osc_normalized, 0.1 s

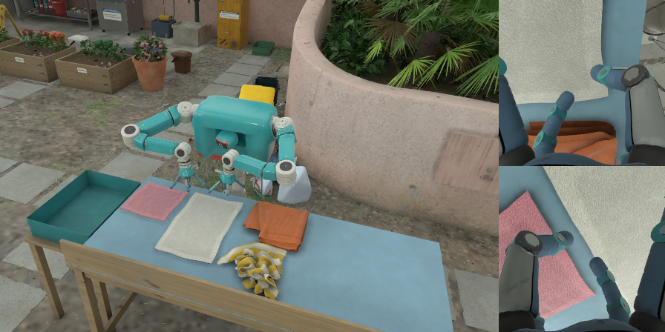R 329 -167 886, 11 16 -98, 94 29 16, 28, tips 0 -20 123, 93 0 111, 0 21 123, -92 0 112. L 302 35 900, -6 -10 -99, -78 -61 11, 28, tips 0 21 123, 96 0 108, 0 -21 123, -95 0 110. Base. Camera 1833 531 2095, -82 -20 -54, -27 96 5

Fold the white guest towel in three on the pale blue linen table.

[-0.052, 0.020, -0.016, -0.032, 0.034, -0.074, 0.56, 0.000, 0.000, 0.000, 0.000, 0.000, 0.000, 0.000, 0.000, 0.000, 0.000, 0.000, 0.000, -0.025, 0.058, -0.037, 0.024, -0.023, -0.054, 0.55, 0.000, 0.000, 0.000, 0.000, 0.000, 0.000, 0.000, 0.000, 0.000, 0.000, 0.000, 0.000, 0.000, 0.000, 0.000]
